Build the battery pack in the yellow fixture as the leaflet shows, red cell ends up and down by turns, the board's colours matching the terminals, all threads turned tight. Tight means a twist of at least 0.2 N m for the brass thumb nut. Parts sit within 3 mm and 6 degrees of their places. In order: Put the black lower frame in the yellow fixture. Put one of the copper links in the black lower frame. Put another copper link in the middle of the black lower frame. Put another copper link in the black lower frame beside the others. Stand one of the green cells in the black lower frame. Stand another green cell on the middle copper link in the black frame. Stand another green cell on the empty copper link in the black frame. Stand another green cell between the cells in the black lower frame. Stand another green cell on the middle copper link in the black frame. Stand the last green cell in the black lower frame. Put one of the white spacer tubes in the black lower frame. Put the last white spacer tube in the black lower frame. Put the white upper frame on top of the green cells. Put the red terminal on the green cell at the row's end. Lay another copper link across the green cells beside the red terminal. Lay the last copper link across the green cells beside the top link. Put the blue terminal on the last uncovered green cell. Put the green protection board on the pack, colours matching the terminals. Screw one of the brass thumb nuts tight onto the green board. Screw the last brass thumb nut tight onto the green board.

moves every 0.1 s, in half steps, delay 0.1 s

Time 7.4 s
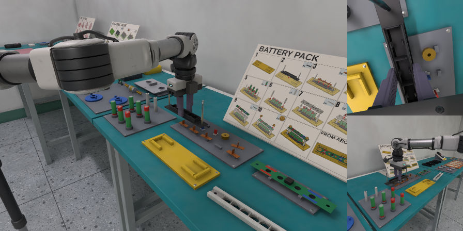C527 R506589425501600500581499559027e457525348

R480502384
R481502388
R483500399
R484504415498502500500
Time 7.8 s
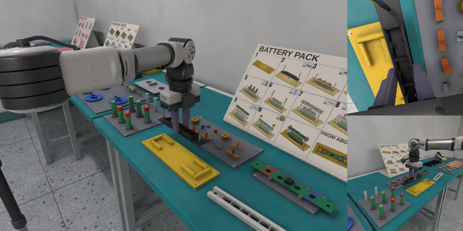C527 R502589400501600501581499559027e444525330

R489516443
R496528469500500500500
R500524488
R501512496
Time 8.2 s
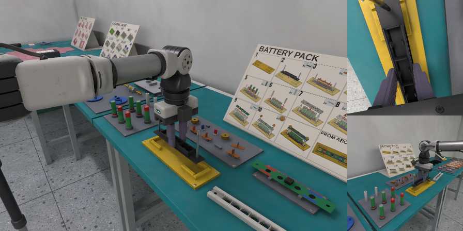C527 R499593386501600500581499559027e436526321

R500504500
hold
hold
hold
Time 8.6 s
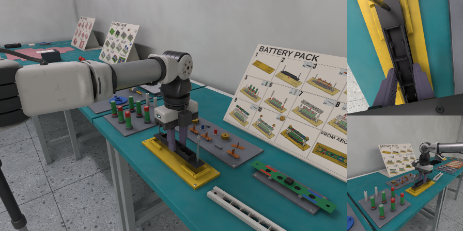C527 R499595386501600500581499559027e436527321

hold
R500502500
R500504498
R500508498
R500510498
R500510500
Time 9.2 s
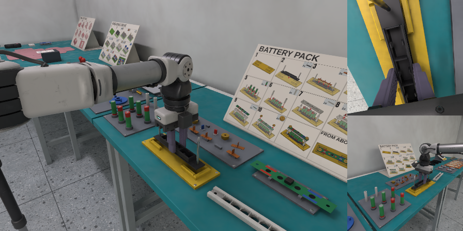C527 R499596385501600500581499559027e436527321

R500510500
R500510500
R500510500
R500510500
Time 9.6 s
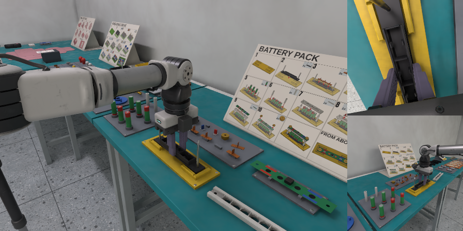C527 R500598385501600500581499559027e436528321

R500510500
R500510500
R500510500
R500508500
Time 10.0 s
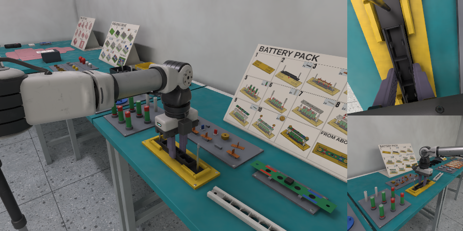C527 R500600385501600500581499559027e436530321

hold
R500500500
hold
hold
hold
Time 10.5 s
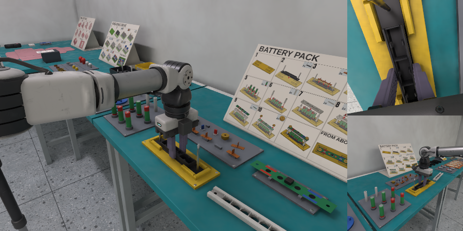C527 R500600386501600500581499559027e436530321

hold
hold
R500500500500500500513
hold
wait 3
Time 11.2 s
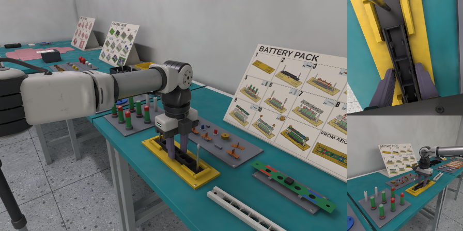C527 R499600386501600500581499559040e436530321

hold
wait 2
R502480500
R503458505498502500477
R515442515500512500500
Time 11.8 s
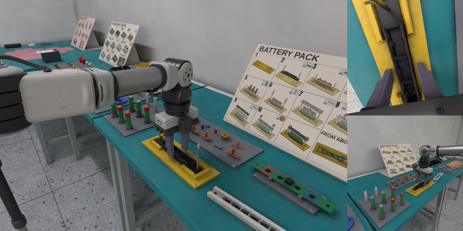C527 R500597386501600500581499559040e436529321

R531440528500526500500
R536460533500546502500
R536480535500562500500
R535492531500568500500
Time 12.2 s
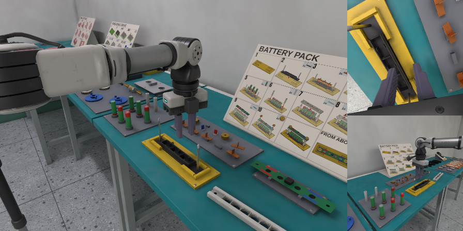C527 R506587392500600500593500536020e441523327

R531496528500568500500
R529498528502568500500
R529498528502568498500
R531498528500568498500
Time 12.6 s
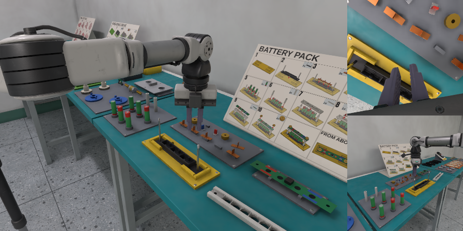C527 R513586398500600500599500485017e447521334

R533498529500566500500
R531498530500560500500
R529498528500552500500
R526502523500540500500
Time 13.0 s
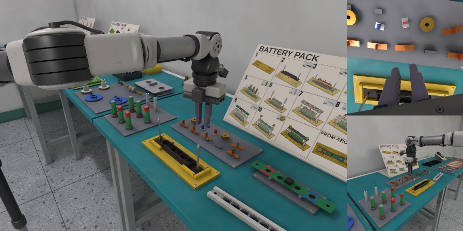C527 R520586404500600500581500441017e453520342

R521506520500528500500
R512508512
R506508503
R500506500500500500500
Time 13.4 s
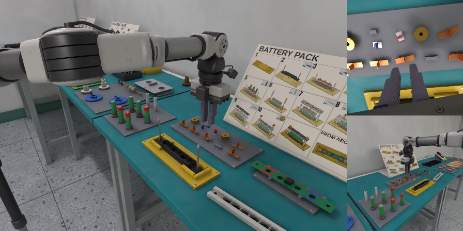C527 R524587408500600500570500428017e456521348

R500502500
hold
hold
R496516499
R494532497
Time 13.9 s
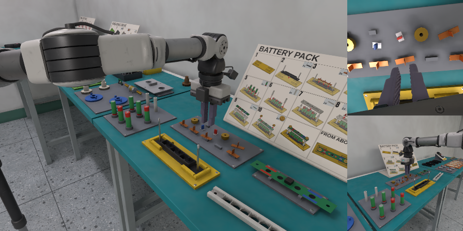C527 R524588408500600500570500428017e456521348

R496540497
R498540500
R500528502
R500514500
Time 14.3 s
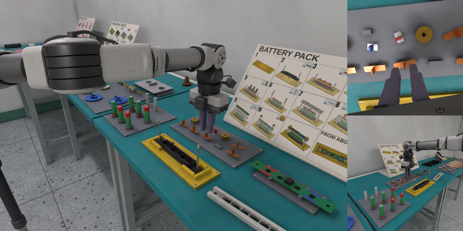C527 R523595407500600500570500428017e456525347

hold
hold
R500500500500500498484
hold
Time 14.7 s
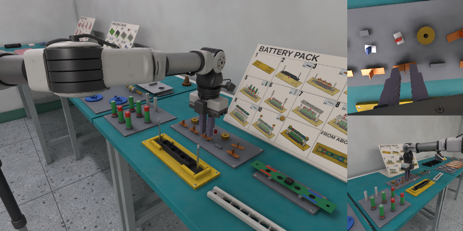C527 R523597407500600500570500428017e456526347

hold
hold
hold
hold
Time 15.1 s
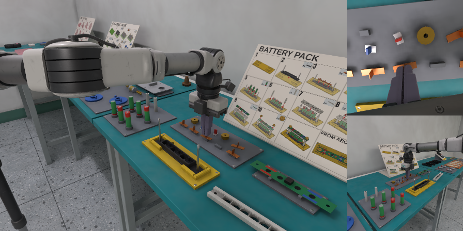C527 R523597407500600500570500428000e456526347

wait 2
R496486499
R487474495
R463478483500504500500
R436488471500508502500
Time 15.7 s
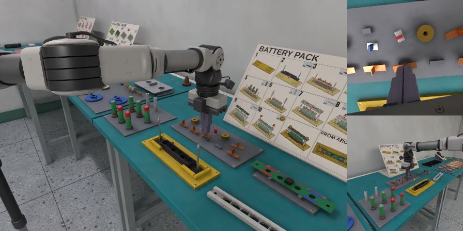C527 R522594407501600500570499428000e455524346

R417490464500512502500
R411490463500514500500e446484431
R417492466500512500500
R430494470500510500500
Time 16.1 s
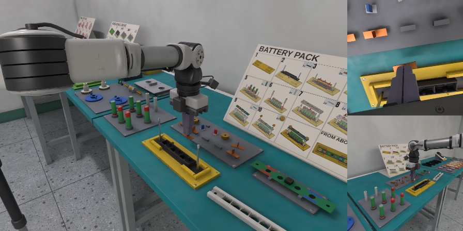C527 R505592400501600500564500423000e446520333

R447500478500508502500
R464506485
R483508493
R494508497
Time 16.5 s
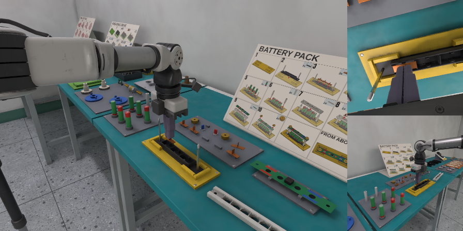C527 R493592395500600500559500420000e438518325

hold
hold
hold
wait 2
R500502500
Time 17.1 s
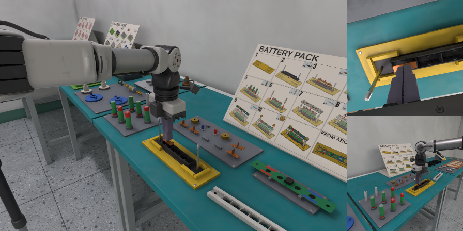C527 R493593395500600500559500420000e438518324

R500504502500502500500
R500508502
R500510500
R500512500
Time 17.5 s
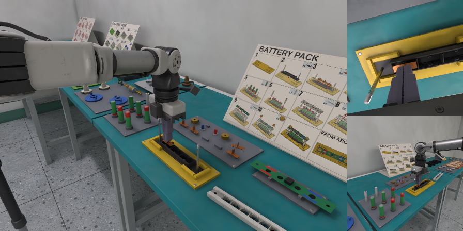C527 R493594395500600500559500419000e438519325

R500512500
R500510500
R500510500
R500512500
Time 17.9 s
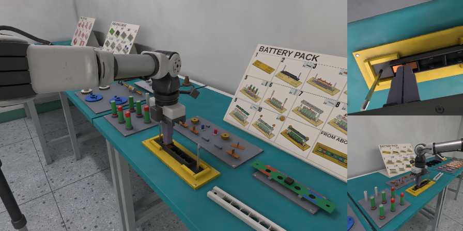C527 R493596395500600500559500419000e438520325

R500512500
R500508500
R500500500
hold
hold
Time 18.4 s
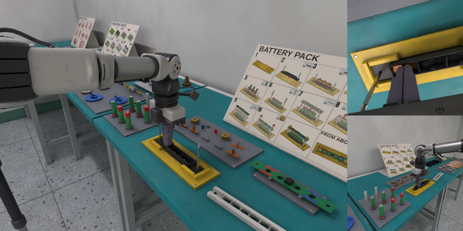C527 R492597395500600500559500419000e439520325

hold
hold
hold
R500500500500500500510
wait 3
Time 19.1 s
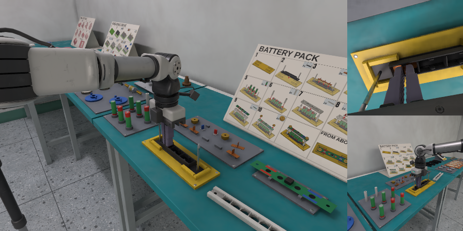C527 R492597395500600500559500419010e439520325

hold
hold
R502484502
R505468507500500500506
R522464525
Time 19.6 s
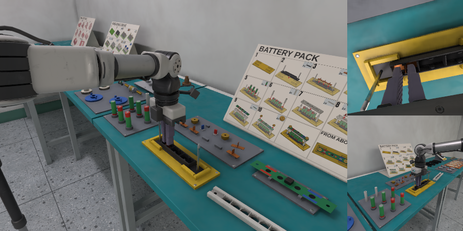C527 R493595395500600500559500419010e438520325

R542468547
R559474566
R564480571
R559484566
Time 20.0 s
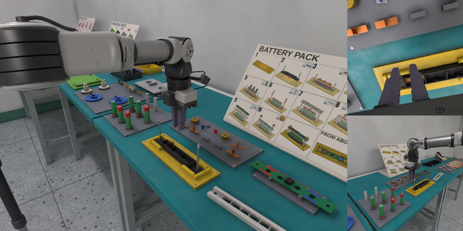C527 R503588406500600500559500419016e446518334

R550486557502498498500
R539494542
R527500530
R513506515
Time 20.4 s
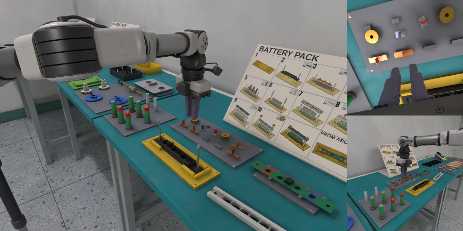C527 R513586417500600500559500420016e455519347

R503506505
R500504500
hold
hold
hold
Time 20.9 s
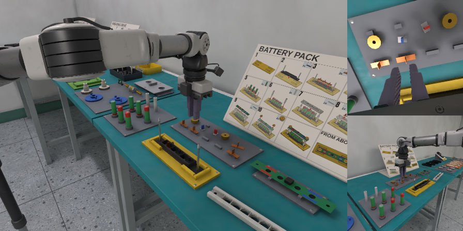C527 R514588418500600500559500420016e456519349

R502516498
R502532498
R502542500
R500540500
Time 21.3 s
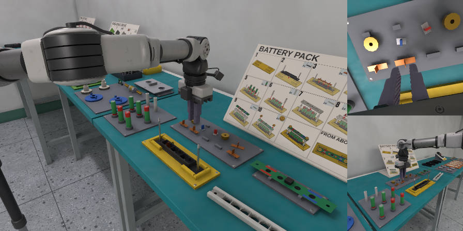C527 R514592418500600500559500420016e456521349

R500528500498502500500
R500514500
R500506500500500500500
hold
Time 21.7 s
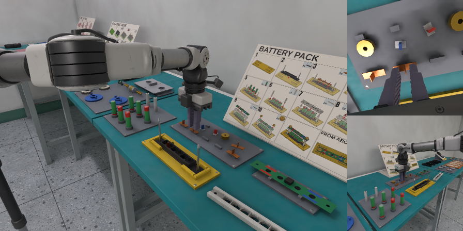C527 R514597418500600500559499419016e457524349

hold
R500498500500500500484
hold
R500500500
hold
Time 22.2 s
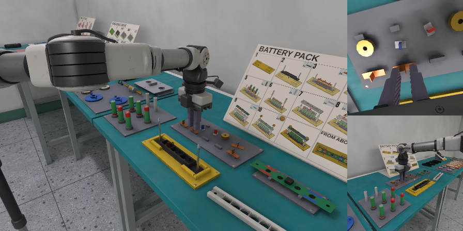C527 R514597418500600500559500419014e457524349

hold
hold
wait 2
R497486493
R493474484
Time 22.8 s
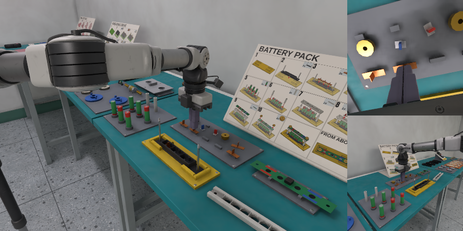C527 R514597418500600500559500419000e457524349

R480476457
R469486431
R462490413
R459492409
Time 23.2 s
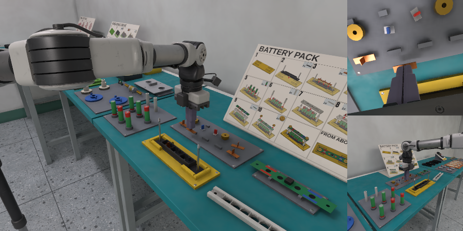C527 R510593409500600500559500419000e452521341

R459492415
R465494426
R476500444
R485506462
